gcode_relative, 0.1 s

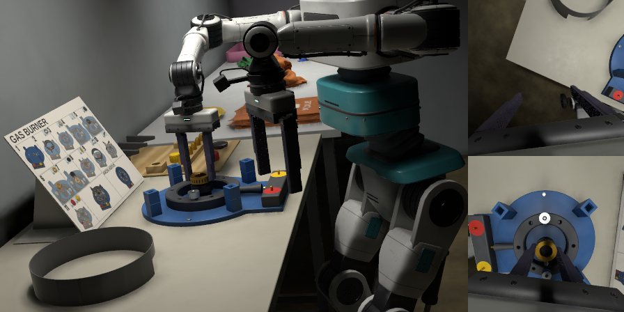R 495 -42 71, 0 0 -100, 77 -64 0, 52. L 449 410 177, 0 0 -100, 5 -100 0, 128. Base. Camera 867 1586 587, -26 -92 -28, -94 31 -14

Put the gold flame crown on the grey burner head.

T1 G91 G1 X-0.5 Y0.0 Z-3.0 A0.0 B0.0 C0.0 S42.2
